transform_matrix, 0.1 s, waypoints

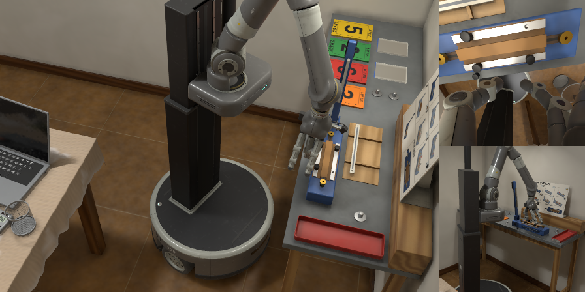R 431 13 117, 0 0 -100, 19 -98 0, 30, tips 0 -28 176, 30 123 159, 0 25 178, -30 125 157. Base. Camera 921 -1196 1495, -40 54 -74, 79 61 2
matrix: 0.982 0.189 -0.002 0.431 0.189 -0.982 0.002 0.013 -0.002 -0.002 -1.000 0.117; gripper: 0.030; thumb: 0.000 -0.028 0.176; index: 0.030 0.123 0.159; middle: 0.000 0.025 0.178; ring: -0.030 0.125 0.157
base: 0.000 0.000 0.000

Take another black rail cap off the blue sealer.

matrix: 0.981 0.193 0.001 0.475 0.193 -0.981 -0.001 -0.013 0.000 0.002 -1.000 0.111; gripper: 0.029; index: 0.030 0.125 0.157
base: 0.000 0.000 0.001
